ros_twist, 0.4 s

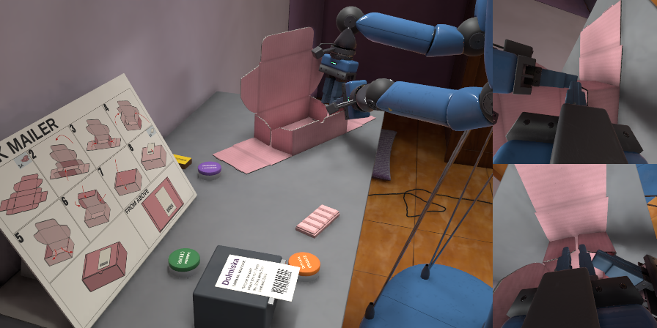R 479 -14 74, 7 19 -98, -98 21 -3, 19. L 440 9 80, 73 -53 -44, -35 26 -90, 0. Base. Camera -116 1183 575, 53 -71 -47, -80 -60 1

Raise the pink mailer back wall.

right_twist: {linear: {x: -0.015, y: 0.003, z: -0.011}, angular: {x: 0.01, y: 0.02, z: 0.01}}
right_gripper: {position: 0.018}
left_twist: {linear: {x: 0.000, y: 0.000, z: 0.000}, angular: {x: 0.00, y: 0.00, z: 0.00}}
left_gripper: {position: 0.000}
cmd_vel: {linear: {x: 0.000, y: 0.000}, angular: {z: 0.000}}
